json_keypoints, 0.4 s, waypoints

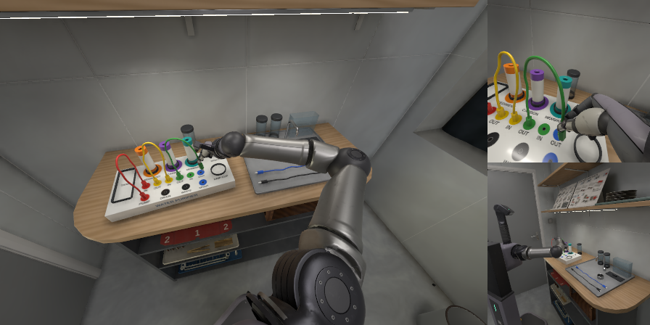R 535 -229 996, 32 53 -79, 84 -54 -2, 0, tips 13 36 105, 13 49 107, 5 38 52, -8 36 47. Base. Head -43 45. Camera 110 -58 1410, 52 -48 -70, -68 -74 0
{"arm": {"points": [496.8, -292.2, 1090.5, 526.8, -223.6, 996.2, 543.6, -234.3, 995.9], "thumb": [12.7, 35.7, 105.5], "index": [13.1, 48.8, 106.8], "middle": [5.5, 38.3, 52.4], "ring": [-8.5, 36.0, 47.1]}, "base": [0.0, 0.0, 0.000], "head": [-0.742, 0.780]}

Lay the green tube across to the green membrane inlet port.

{"arm": {"points": [537.7, -271.2, 1045.9, 572.3, -191.2, 962.8, 589.6, -201.3, 962.7], "thumb": [20.6, 83.5, 71.9], "index": [25.3, 0.7, 69.7], "middle": [5.5, 38.2, 52.2], "ring": [-8.5, 35.8, 47.5]}, "base": [0.1, 0.0, 0.000]}
